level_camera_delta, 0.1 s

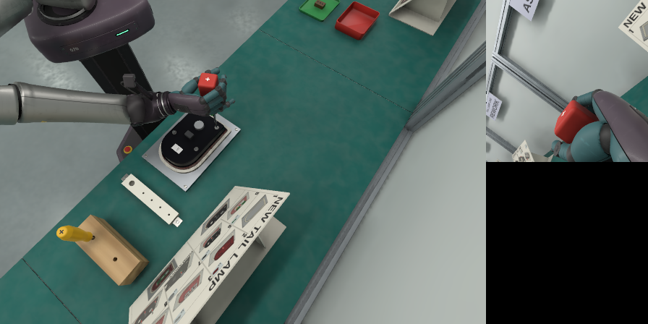R -59 505 438, 71 -12 69, 68 -11 -72, 11, tips 19 29 125, 24 63 120, 5 48 112, -13 47 110, -34 89 109. Base. Camera 753, 0 92 39, 100 0 0

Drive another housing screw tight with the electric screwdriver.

R496490502501494500489t499525494i499491498m500493494r503494495l501500500 B500500500
